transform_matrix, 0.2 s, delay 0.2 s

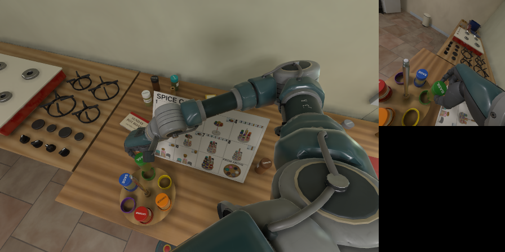R 392 -1 189, -13 14 -98, 69 72 1, 23, tips 15 20 124, 15 71 125, 7 45 62, -10 42 56, -22 42 51. Base. Head -29 57. Camera 114 -37 743, 47 -26 -84, -48 -88 0
matrix: -0.710 0.692 -0.133 0.392 0.677 0.722 0.144 -0.001 0.195 0.012 -0.981 0.189; gripper: 0.023; thumb: 0.015 0.020 0.124; index: 0.015 0.071 0.125; middle: 0.007 0.045 0.062; ring: -0.010 0.042 0.056; little: -0.022 0.042 0.051
base: 0.000 0.000 0.000
head: -0.500 1.001

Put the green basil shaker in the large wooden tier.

matrix: -0.737 0.660 -0.148 0.377 0.644 0.751 0.143 0.002 0.205 0.010 -0.979 0.176; gripper: 0.008; thumb: 0.017 0.040 0.120; index: 0.018 0.052 0.120; middle: 0.007 0.045 0.063; ring: -0.010 0.043 0.056; little: -0.021 0.041 0.051
